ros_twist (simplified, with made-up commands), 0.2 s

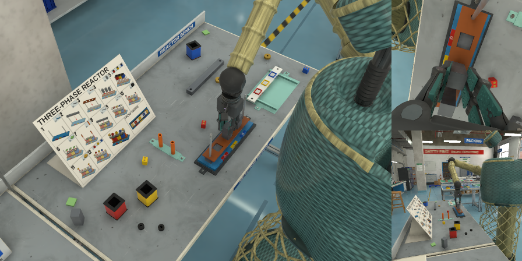R 464 -35 111, 0 0 -100, 99 16 0, 30. Base. Camera -125 742 1253, 44 -46 -77, -71 -70 0

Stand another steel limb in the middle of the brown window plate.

twist: {linear: {x: 0.002, y: -0.002, z: -0.012}, angular: {x: 0.00, y: 0.00, z: 0.00}}
gripper: {position: 0.015}
cmd_vel: {linear: {x: 0.000, y: 0.000}, angular: {z: 0.00}}
